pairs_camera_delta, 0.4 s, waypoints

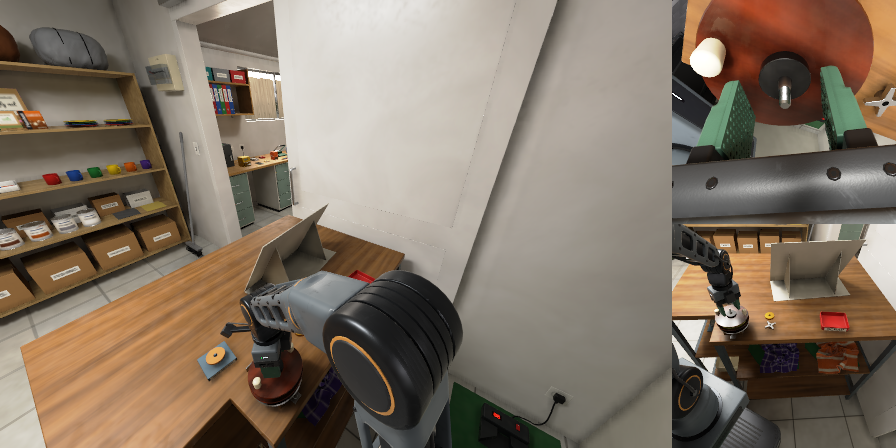R -154 336 556, 0 89 46, -6 -46 88, 52. Base. Camera 1511, 1 -89 -46

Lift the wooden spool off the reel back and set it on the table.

position x=+0 y=+21 z=+12 rotation rx=+0.0 ry=+0.0 rz=+0.1
